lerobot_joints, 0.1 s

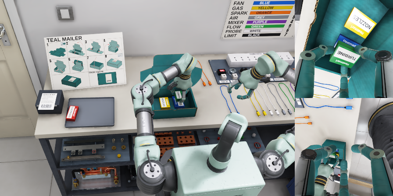R joints 117 60 -84 115 -105 109 54, 444 -252 1050, 25 25 -94, -85 51 -9, 40, tips 0 -28 147, 24 14 147, -24 14 146. L joints 94 2 -82 64 -134 119 80, 579 -31 905, 6 0 -100, 52 85 3, 52, tips 0 35 146, 28 -16 146, -30 -17 146. Torso joints 247. Base. Camera -416 333 1977, 67 -13 -73, -14 -99 4
{"right_j1.pos": 116.5, "right_j2.pos": 59.8, "right_j3.pos": -84.3, "right_j4.pos": 114.6, "right_j5.pos": -105.4, "right_j6.pos": 109.0, "right_j7.pos": 53.8, "right_grip.pos": 28, "right_thumb_x.pos": 0.0, "right_thumb_y.pos": -27.8, "right_thumb_z.pos": 146.6, "right_index_x.pos": 24.2, "right_index_y.pos": 13.9, "right_index_z.pos": 146.7, "right_middle_x.pos": -24.0, "right_middle_y.pos": 13.8, "right_middle_z.pos": 146.3, "left_j1.pos": 94.0, "left_j2.pos": 2.2, "left_j3.pos": -82.4, "left_j4.pos": 64.5, "left_j5.pos": -133.6, "left_j6.pos": 119.2, "left_j7.pos": 80.2, "left_grip.pos": 37, "left_thumb_x.pos": 0.0, "left_thumb_y.pos": 35.4, "left_thumb_z.pos": 146.2, "left_index_x.pos": 27.9, "left_index_y.pos": -15.6, "left_index_z.pos": 145.8, "left_middle_x.pos": -30.4, "left_middle_y.pos": -16.8, "left_middle_z.pos": 146.1, "t1.pos": 246.8, "forward.pos": 0.0, "left.pos": 0.0, "turn_left.pos": 0.0}

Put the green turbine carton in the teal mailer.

{"right_j1.pos": 116.6, "right_j2.pos": 59.8, "right_j3.pos": -84.3, "right_j4.pos": 114.6, "right_j5.pos": -105.4, "right_j6.pos": 109.0, "right_j7.pos": 53.8, "right_grip.pos": 28, "right_thumb_x.pos": 0.0, "right_thumb_y.pos": -27.6, "right_thumb_z.pos": 146.4, "right_index_x.pos": 24.1, "right_index_y.pos": 13.8, "right_index_z.pos": 146.6, "right_middle_x.pos": -23.4, "right_middle_y.pos": 13.4, "right_middle_z.pos": 146.6, "left_j1.pos": 90.5, "left_j2.pos": 2.4, "left_j3.pos": -82.7, "left_j4.pos": 65.2, "left_j5.pos": -134.9, "left_j6.pos": 116.2, "left_j7.pos": 82.1, "left_grip.pos": 26, "left_thumb_x.pos": 0.0, "left_thumb_y.pos": 23.2, "left_thumb_z.pos": 142.5, "left_index_x.pos": 22.0, "left_index_y.pos": -10.5, "left_index_z.pos": 143.8, "left_middle_x.pos": -20.1, "left_middle_y.pos": -5.3, "left_middle_z.pos": 142.1, "t1.pos": 246.8, "forward.pos": 0.2, "left.pos": -0.2, "turn_left.pos": 0.0}
